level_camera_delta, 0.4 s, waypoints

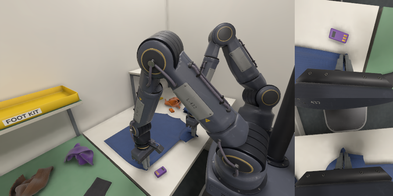R 222 535 634, 1 100 -1, -68 0 -74, 3. L -56 542 447, 1 100 -1, -68 0 -74, 5. Base. Camera 563, -4 41 91, 100 9 0

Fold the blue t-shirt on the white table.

R478450511497503497497 L495473509494503494502 B500500500
